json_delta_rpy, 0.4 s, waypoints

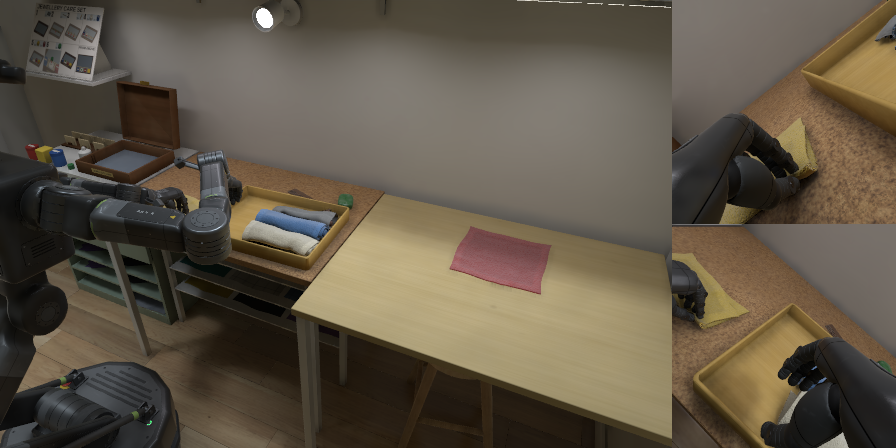R 459 -303 891, -4 15 -99, 96 27 0, 50, tips 15 14 125, 21 79 125, 4 80 125, -12 80 122, -27 82 109. L 527 -77 774, 36 -10 -93, -92 11 -37, 1, tips 16 -37 125, 22 -52 126, 4 -53 126, -12 -47 122, -28 -49 109. Base. Camera -507 -1132 1602, 77 35 -54, 41 -91 -1

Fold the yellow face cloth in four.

{"right": {"position": {"x": 0.1, "y": 0.2, "z": -0.2}, "thumb": {"thumb_x": 0.2, "thumb_y": 0.4, "thumb_z": 0.3}, "index": {"index_x": 0.0, "index_y": 0.1, "index_z": 0.0}, "middle": {"middle_x": 0.0, "middle_y": -0.2, "middle_z": 0.0}, "ring": {"ring_x": -0.1, "ring_y": 0.2, "ring_z": 0.0}, "little": {"little_x": 0.0, "little_y": -0.2, "little_z": 0.0}}, "left": {"position": {"x": -14.6, "y": 11.6, "z": 0.1}, "rotation": {"roll": 0.1, "pitch": 0.0, "yaw": -5.7}, "grip": 0.00, "thumb": {"thumb_x": 1.3, "thumb_y": -21.9, "thumb_z": -8.0}, "index": {"index_x": -2.6, "index_y": 11.5, "index_z": -4.4}, "middle": {"middle_x": 0.4, "middle_y": 7.0, "middle_z": -3.2}, "ring": {"ring_x": 0.1, "ring_y": -0.5, "ring_z": -0.2}, "little": {"little_x": 0.2, "little_y": 0.1, "little_z": -0.1}}}
